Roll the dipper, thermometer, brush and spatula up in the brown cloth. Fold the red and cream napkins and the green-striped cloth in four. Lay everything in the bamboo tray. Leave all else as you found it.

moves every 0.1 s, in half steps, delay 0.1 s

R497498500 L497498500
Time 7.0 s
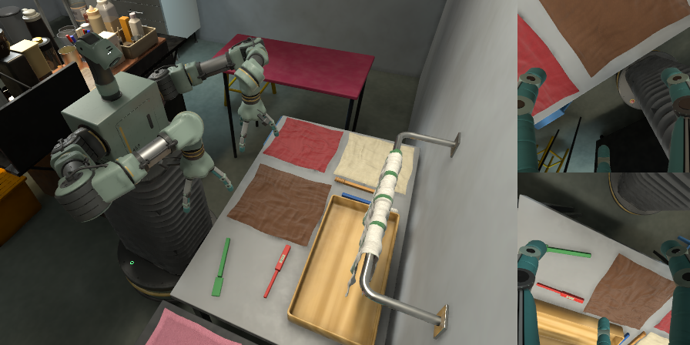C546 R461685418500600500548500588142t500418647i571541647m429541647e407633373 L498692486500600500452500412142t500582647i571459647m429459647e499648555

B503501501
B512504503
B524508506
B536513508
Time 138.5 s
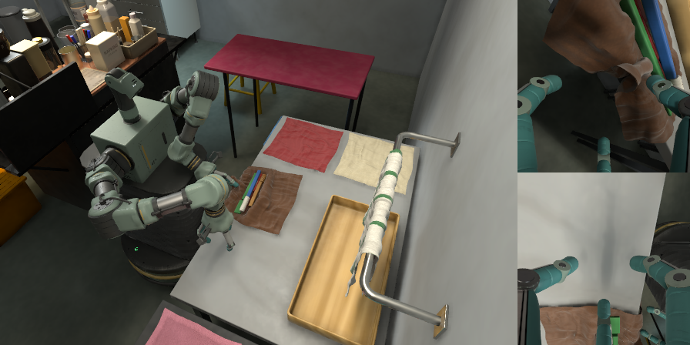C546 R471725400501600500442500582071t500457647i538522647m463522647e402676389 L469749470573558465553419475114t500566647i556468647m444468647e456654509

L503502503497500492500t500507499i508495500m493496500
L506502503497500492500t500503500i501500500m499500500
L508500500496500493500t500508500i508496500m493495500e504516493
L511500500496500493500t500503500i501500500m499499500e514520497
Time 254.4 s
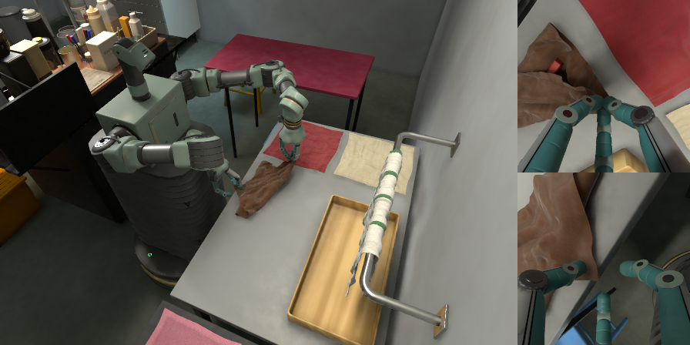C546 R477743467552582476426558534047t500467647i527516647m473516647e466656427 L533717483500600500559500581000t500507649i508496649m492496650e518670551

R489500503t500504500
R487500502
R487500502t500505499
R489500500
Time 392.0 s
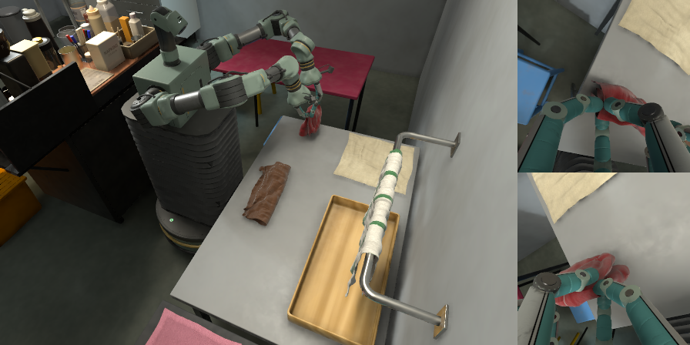C546 R554709531540592497409539487014t500485644i490496640m484510643e482643483 L566710557528592472550461423003t500509645i509495643m493494645e528658641

R500538497491500480500 L500538497491500480500
R479540508492500482500 L479540508491500483500
R464540515494500486500 L464540515494500486500
R455538518495500487500 L455538518494500489500
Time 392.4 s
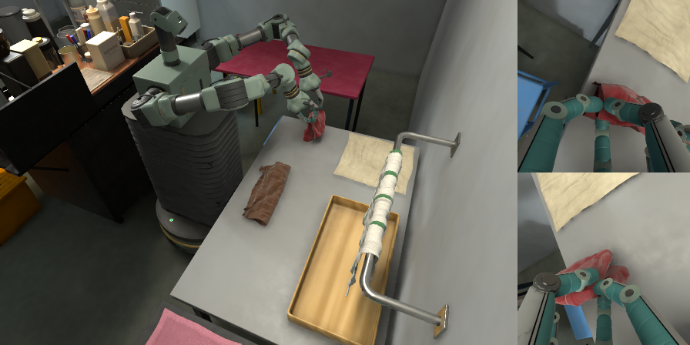C546 R555716530550586492414548485014t500485644i490496640m484510643e482645482 L567716556538587467545452425003t500509645i509495643m493494645e528663643

R454536520496500490500 L452536518496500490500
R452536518496500493500 L452534518496500493500
R454536520497500494500 L454534520496500493500
R455536518497500494500 L455536521497500494500
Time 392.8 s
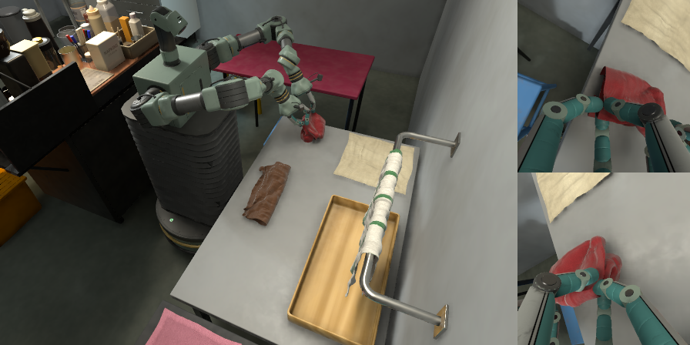C546 R548722533554583490416553484014t500485644i490495640m484510643e483646483 L560723559542583465542447426003t500509645i509495643m493494645e526668649

R454536520 L455536518497500494500e489520523
R454536520498500496500 L455536518498500496500
R454534520498500496500 L452532518
R454530520 L454530520500500497500
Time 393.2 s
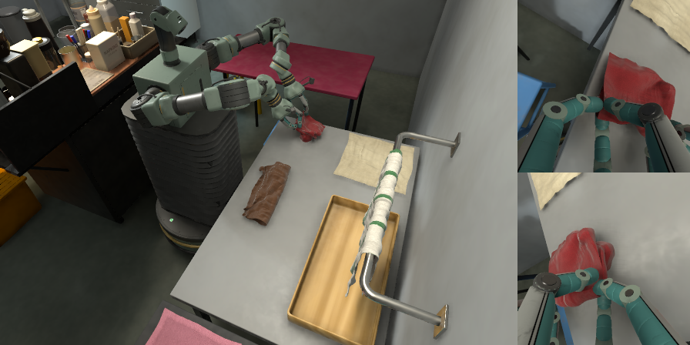C546 R541728536556582489418554483014t500485644i489495640m484510643e484647484 L553729562545582463541445427003t500509645i509495643m493494645e524671653

R455524518 L457524520
R459518517 L461520518
R468514514 L468512514
R475510509 L475510509
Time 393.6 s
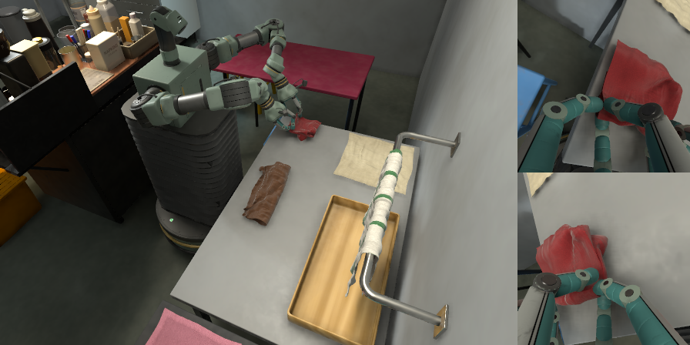C546 R535732539557581489419555483014t500485644i489495640m484510643e485649487 L547733566546581463540444427003t500509645i509495643m493494645e522674656

hold
hold
L494498500
hold
hold
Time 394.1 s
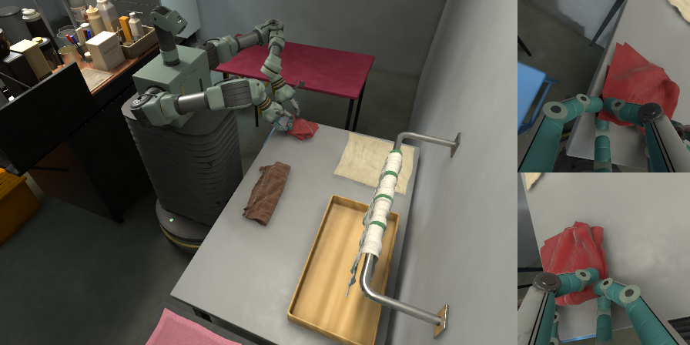C546 R533733540557581489418555483014t500485644i489495640m484510643e486649488 L545734566546581464540445427003t500509645i509495643m493494645e522675657

hold
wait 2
B499500500
B490498500
B476496500
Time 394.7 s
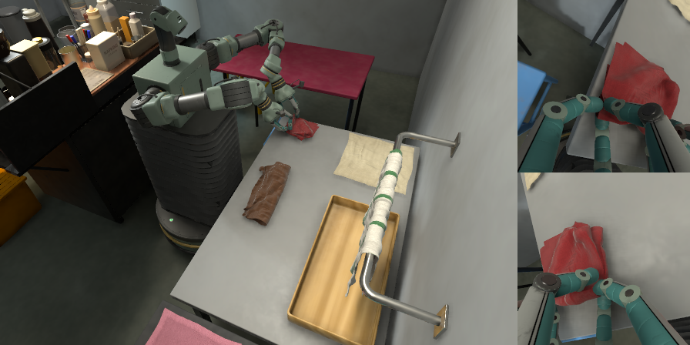C546 R532733540557581489418555483014t500485644i489495640m484510643e485649488 L544734567545581464540445427003t500509645i509495643m493494645e522675657

B461493501
B456492501
B461493501
B476496501
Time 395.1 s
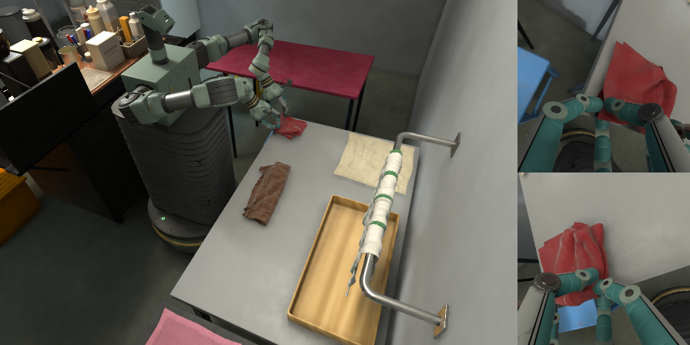C546 R517733545558581489419556483014t500485644i489495640m484510643e473649492 L529733571546581463540444427003t500509645i509495643m493494645e509675661

hold
hold
hold
hold
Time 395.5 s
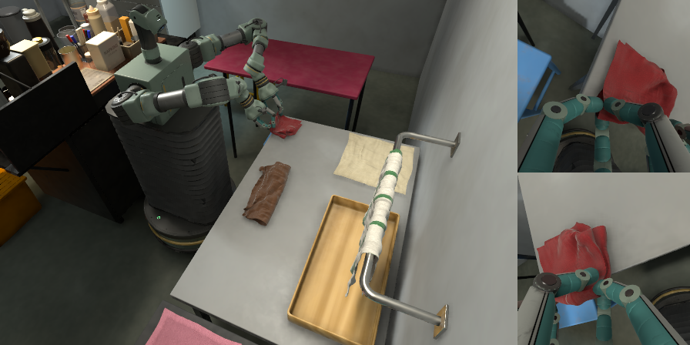C546 R515734546557581489418555483015t500485644i489495640m484510643e467650493 L527735572545581464541445427003t500509645i509495643m493494645e503675662

hold
hold
hold
hold
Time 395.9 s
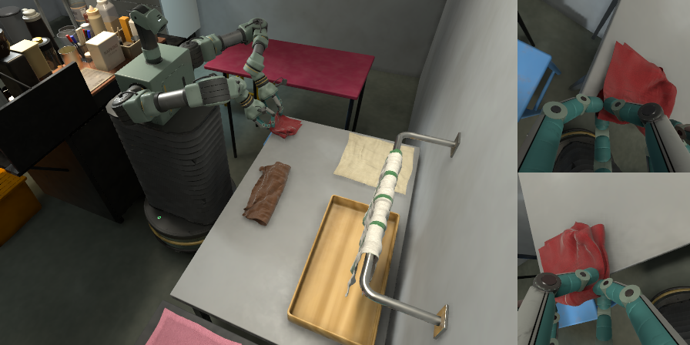C546 R514733546558581489419556483014t500485644i489495640m484510643e468649493 L526734572546581464541445427003t500509645i509495643m493494645e503675662

hold
hold
hold
R496496499i500498499 L497496500i495502498m507506495
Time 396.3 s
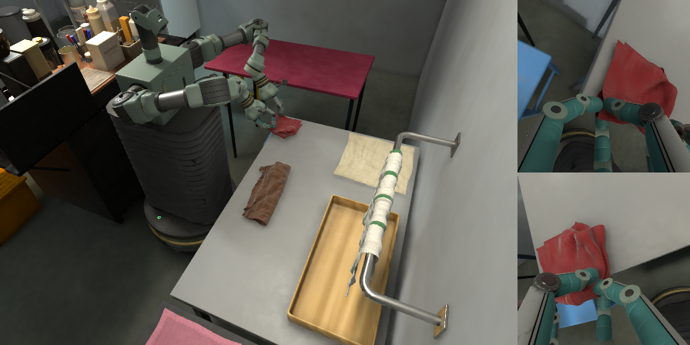C546 R514733546557581489418555483014t500485644i489495640m484510643e467649493 L526734572546581464541445427003t500509645i509495643m493494645e503675662

R496498496t500497500i510504503m498500500 L499498501t500501499i501498500m499502498
Rt500487502i529515507m491505503 L500498503t500515501i512492503m487495501
R494498494t500481502i538520506m486507503 L499498504t500523501i518489503m479490502
R494498494t500484502i534519505 Lt500522502i517490504m479489503
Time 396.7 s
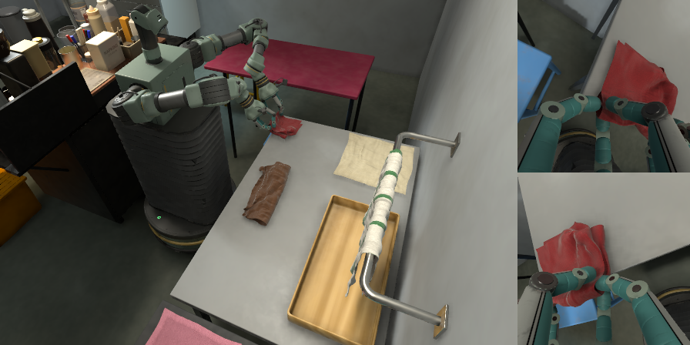C546 R514733545557581489418555483017t500478645i503502644m480512645e467649493 L526734572546581464541445427015t500516645i514492644m488493644e503675662

R494498494i521512501m492504501 L497498503i511494502m487493502
R494498494 L497498503t500505500
R494498494 L497498503t500501500i502499500
R494498494 L499498504
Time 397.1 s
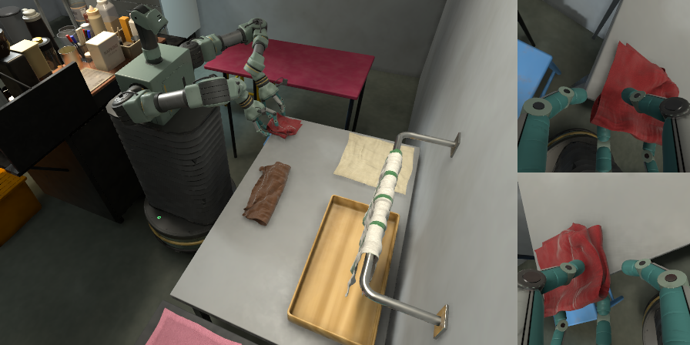C546 R514734545557581489418555483053t500465647i530517647m470517646e467649492 L526734573546581464541445427049t500533647i528484647m472484647e502675663

R494498494 L499498504
R494498494
R494498494 L497498503
R494498494 L497498503
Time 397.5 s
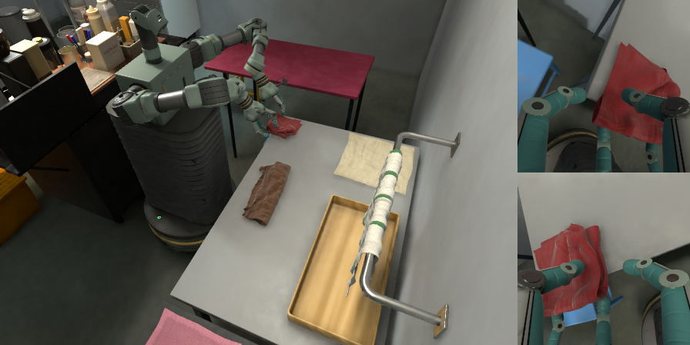C546 R513734544557581489418555483054t500465647i531518647m470517646e467649492 L526735574546581464541445427050t500533647i528484647m472484647e502675664

R494498494 L497498503
R494498494 L497498503
R494498494 L497498503
hold
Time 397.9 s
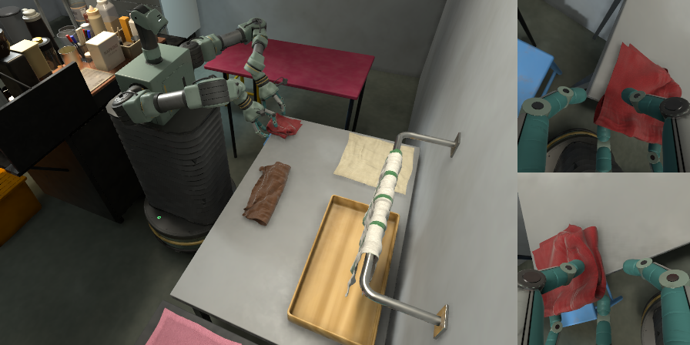C546 R513734543557581489419555483054t500465647i531518647m470517646e467649491 L526735574546581464541445427050t500533647i528484647m472484647e501675664

hold
R496498499
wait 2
R496498496 L500496503
R493498490 L503496508
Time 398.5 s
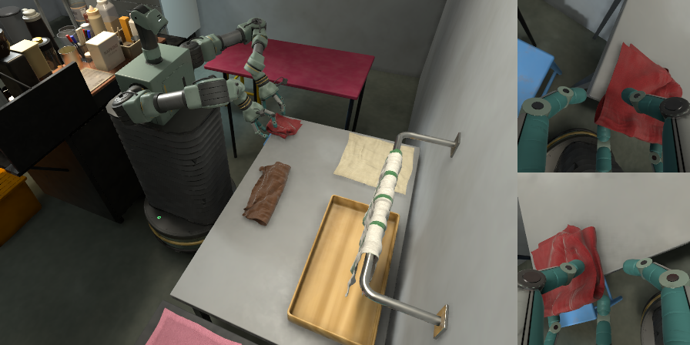C546 R512734543557581489418555483054t500465647i531518647m470517646e467649491 L526735574546581464541445427050t500533647i528484647m472484647e501675665

R490498485 L505496515
R487496479 L508496521
R485496472 L508496527
R482496469 L511496529
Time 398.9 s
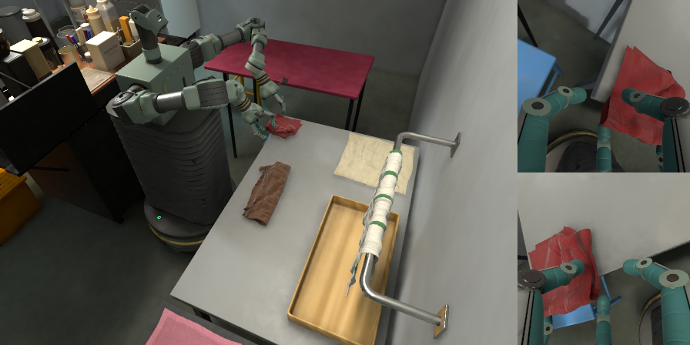C546 R511734541557581489418555483054t500465647i531518647m470517646e466649489 L528735577546581464541445427050t500533647i528484647m472484647e500676667

R482496469 L511496529
R485494472 L511494527
R488494475501500501500 L509494522501500501500
R490492479502500504500 L508492518502500504500
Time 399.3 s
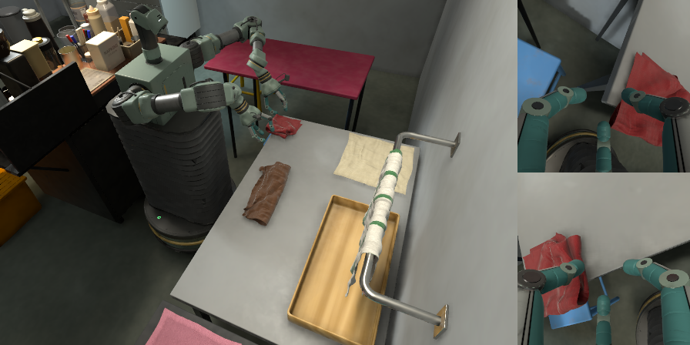C546 R509734536557581489419555483054t500465647i531518647m470517646e465648484 L529734582546581464541445427050t500533647i528484647m472484647e496676671

R491488480503500508500 L507488515503500506500
R493482485504500510500 L506482514504500510500
R494476486506500511500 L506476511506500511500
R495470487506500511500 L504470510507500513500
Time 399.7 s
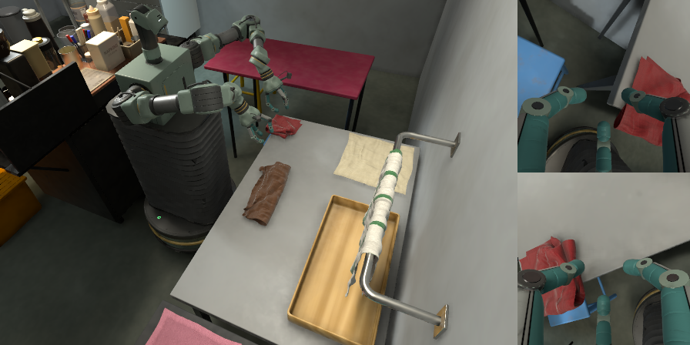C546 R508732533554584491416552484054t500465647i531518647m470517646e463647480 L531733584543583465543447426050t500533647i528484647m472484647e494675674

R495464487506500511500 L506462506506500511500
R498460490506500511500 L504460504506500511500
R500460492506500511500 L504460501506500511500
R501464493504500510500 L503462503504500510500
